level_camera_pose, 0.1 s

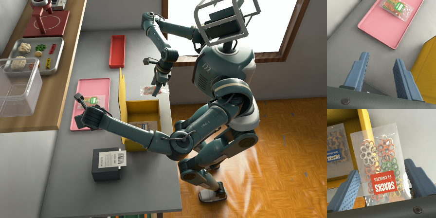R -44 967 1003, -35 94 -3, -7 0 100, 68. L -288 870 731, -28 75 60, 91 0 42, 38. Base. Camera 1117, 0 74 67, 100 0 0
R489742501465594497493500600068 L428718433472575560591500542038 B500500500

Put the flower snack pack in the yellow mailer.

R489743489465594496492501600065
